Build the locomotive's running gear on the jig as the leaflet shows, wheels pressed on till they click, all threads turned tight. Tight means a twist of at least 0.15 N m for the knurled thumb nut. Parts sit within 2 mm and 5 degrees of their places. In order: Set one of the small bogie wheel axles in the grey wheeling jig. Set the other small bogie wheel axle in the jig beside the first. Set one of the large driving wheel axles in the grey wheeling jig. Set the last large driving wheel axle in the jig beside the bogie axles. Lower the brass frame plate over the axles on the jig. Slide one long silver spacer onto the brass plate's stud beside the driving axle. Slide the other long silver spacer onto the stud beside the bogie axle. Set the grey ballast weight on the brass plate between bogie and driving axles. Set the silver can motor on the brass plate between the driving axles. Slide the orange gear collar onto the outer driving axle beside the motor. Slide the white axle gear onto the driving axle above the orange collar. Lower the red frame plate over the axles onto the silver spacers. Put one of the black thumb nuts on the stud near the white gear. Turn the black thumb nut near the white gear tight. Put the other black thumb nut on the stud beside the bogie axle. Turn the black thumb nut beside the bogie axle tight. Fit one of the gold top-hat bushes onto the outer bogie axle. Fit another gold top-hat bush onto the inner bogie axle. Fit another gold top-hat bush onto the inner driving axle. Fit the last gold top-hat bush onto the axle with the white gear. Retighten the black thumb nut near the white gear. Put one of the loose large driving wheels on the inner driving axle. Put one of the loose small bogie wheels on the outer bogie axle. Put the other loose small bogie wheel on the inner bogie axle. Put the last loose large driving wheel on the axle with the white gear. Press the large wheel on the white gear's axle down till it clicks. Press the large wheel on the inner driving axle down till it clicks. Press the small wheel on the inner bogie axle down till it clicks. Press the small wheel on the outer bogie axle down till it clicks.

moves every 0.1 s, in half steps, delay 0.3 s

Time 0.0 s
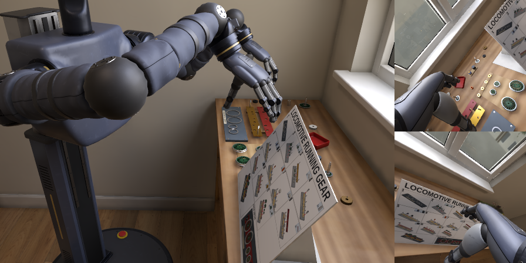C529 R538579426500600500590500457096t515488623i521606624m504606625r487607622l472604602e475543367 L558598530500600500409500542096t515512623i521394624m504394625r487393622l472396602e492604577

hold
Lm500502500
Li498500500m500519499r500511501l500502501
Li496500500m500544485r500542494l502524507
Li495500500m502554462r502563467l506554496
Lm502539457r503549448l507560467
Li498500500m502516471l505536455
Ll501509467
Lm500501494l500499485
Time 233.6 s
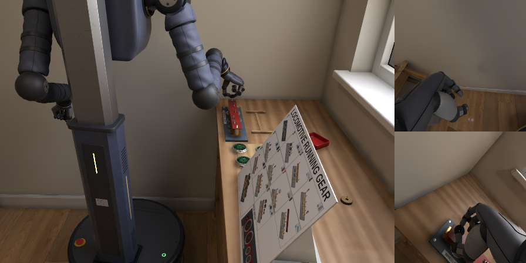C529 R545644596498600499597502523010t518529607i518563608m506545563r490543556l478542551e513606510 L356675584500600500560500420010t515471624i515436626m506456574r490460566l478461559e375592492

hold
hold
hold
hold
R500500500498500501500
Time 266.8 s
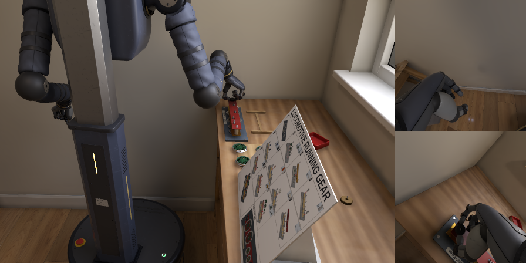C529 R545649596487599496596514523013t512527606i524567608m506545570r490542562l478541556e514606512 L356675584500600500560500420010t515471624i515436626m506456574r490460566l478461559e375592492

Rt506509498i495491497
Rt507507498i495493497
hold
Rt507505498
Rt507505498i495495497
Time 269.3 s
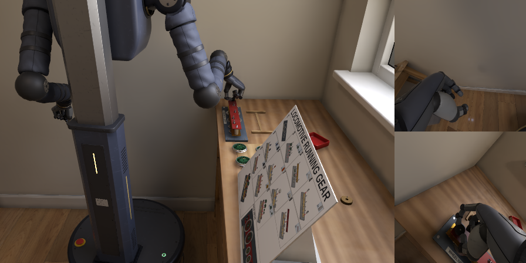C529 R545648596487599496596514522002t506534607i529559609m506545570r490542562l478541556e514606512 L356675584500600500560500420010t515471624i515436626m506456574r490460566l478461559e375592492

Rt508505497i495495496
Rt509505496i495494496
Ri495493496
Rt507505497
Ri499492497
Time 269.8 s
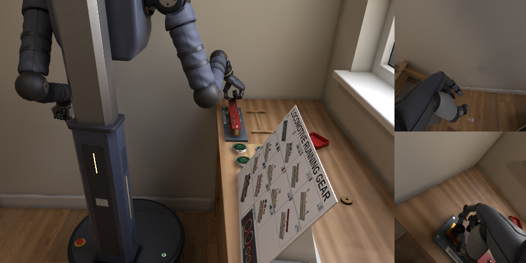C529 R544648595487599496596514523006t511533607i523562609m506545570r490542562l478541556e514606512 L356675584500600500560500420010t515471624i515436626m506456574r490460566l478461559e375592492

Rt503497500i499501500
Rt502496500i499504500
Rt500496500i500504500
Rt496498500i504502500
Rt491500500i509499500
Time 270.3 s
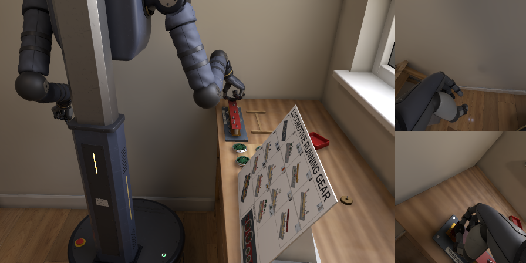C529 R545648595487599496596514523010t517530607i518564609m506545570r490542562l478541556e514606512 L356675584500600500560500420010t515471624i515436626m506456574r490460566l478461559e375592492

Rt488502500i511496500
Rt490504500i508495499
Rt497505500i503494499
Rt503508499i497492498
Rt506509498i495491497
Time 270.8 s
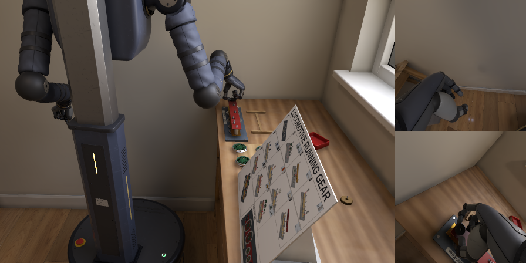C529 R545649596487599496596514522011t507528607i529565609m506545570r490542562l478541556e514606512 L356675584500600500560500420010t515471624i515436626m506456574r490460566l478461559e375592492

Rt506506498i495493497
Rt506505498
Rt507505498i495494497
Rt507505498i495495497
Rt508505497i495495496
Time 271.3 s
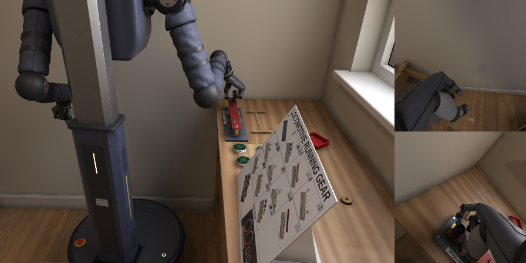C529 R545649596487599496596514522003t507534607i528559609m506545570r490542562l478541556e514606512 L356675584500600500560500420010t515471624i515436626m506456574r490460566l478461559e375592492

Rt508505497i495494496
Rt508505496i495493496
Rt507505496
Rt506506496i498492496
Rt502498500i498500500
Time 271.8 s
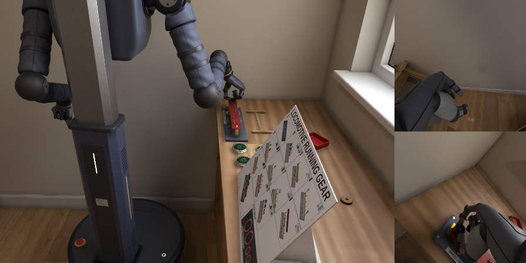C529 R544648596487599496596514523006t513532607i522563609m506545570r490542562l478541556e514606512 L356675584500600500560500420010t515471624i515436626m506456574r490460566l478461559e375592492

Rt502497500i499503500
Rt501496500i500504500
Rt498497499i503503499
Rt493499500i507500500
R500500500t489501500i511497500
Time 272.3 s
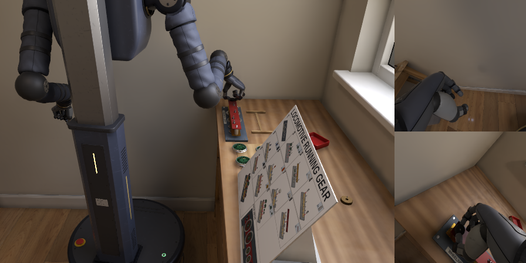C529 R545649596487599496596514523011t517529607i518565609m506545570r490542562l478541556e514606512 L356675584500600500560500420010t515471624i515436626m506456574r490460566l478461559e375592492

Rt489503500i510496500
Rt494504500i505495499
Rt500507499i499493498
Rt505509498i495491497
Rt506509498i495492497
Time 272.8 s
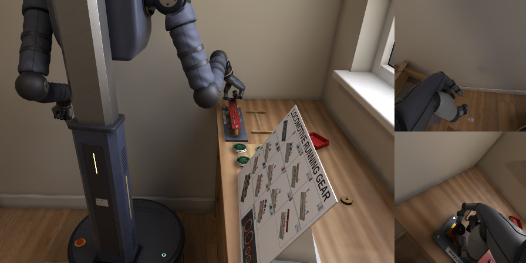C529 R545649596487599496596514522010t505529606i530564609m506545570r490542562l478541556e514606512 L356675584500600500560500420010t515471624i515436626m506456574r490460566l478461559e375592492

Rt506505499
Rt507504498i496494497
Rt507504498i494494497
Rt508504498
Rt508504497i494494496
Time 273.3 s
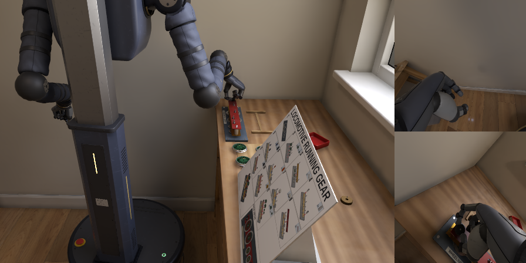C529 R545649596487599496596514522003t507534607i529559609m506545570r490542562l478541556e514606512 L356675584500600500560500420010t515471624i515436626m506456574r490460566l478461559e375592492

Rt508505497i495494496
Rt508505496i496493496
Rt507505496i497492496
hold
Rt502497499i499501499
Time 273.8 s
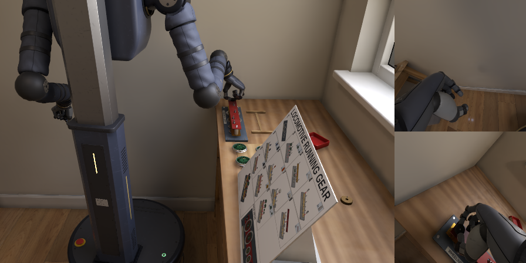C529 R544648596487599496596514523007t513532607i521563609m506545570r490542562l478541556e514606512 L356675584500600500560500420010t515471624i515436626m506456574r490460566l478461559e375592492

Rt501496500i500504500
Rt499496500i501504500
Rt495498500i505502500
Rt490501500i510499500
Rt488503500i511496500
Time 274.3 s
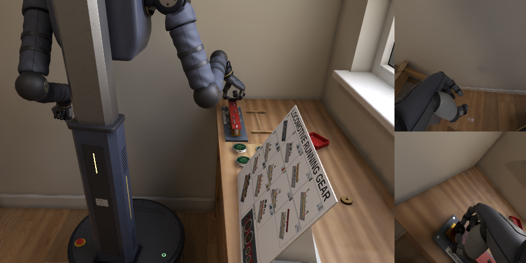C529 R545649596487599496596514523012t518528606i518566609m506545570r490542562l478541556e514606512 L356675584500600500560500420010t515471624i515436626m506456574r490460566l478461559e375592492

Rt492504500i508495499
Rt498505500i501494499
Rt504508499i496492498
Rt506509498i494491497
Rt506506499
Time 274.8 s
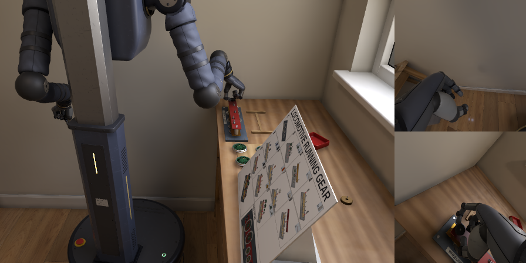C529 R545649596487599496596514522008t504530606i531563608m506545570r490542562l478541556e514606512 L356675584500600500560500420010t515471624i515436626m506456574r490460566l478461559e375592492

hold
Rt506505498
Ri496494497
Rt506505498
Rt506505498
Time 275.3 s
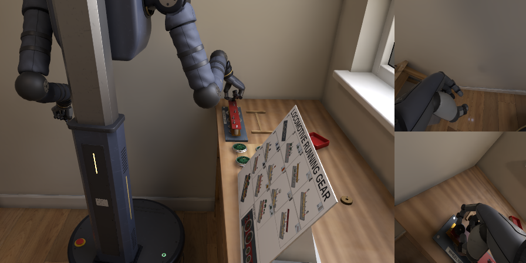C529 R545649596487599496596514523003t507534607i528560609m506545570r490542562l478541556e514606512 L356675584500600500560500420010t515471624i515436626m506456574r490460566l478461559e375592492

Ri497494496
Rt506505497
Rt506505497i497494496
Rt501497500i500501500
Rt499496500i501503500
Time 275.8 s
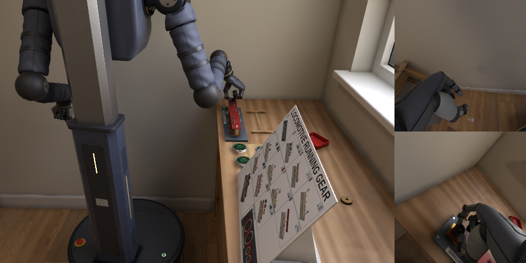C529 R545649596487599496596514523005t509533607i525561609m506545570r490542562l478541556e514606512 L356675584500600500560500420010t515471624i515436626m506456574r490460566l478461559e375592492

Rt498496500i502504500
Rt497498500i502502500
Rt496500500i503500500
Rt495501500i504498500
hold
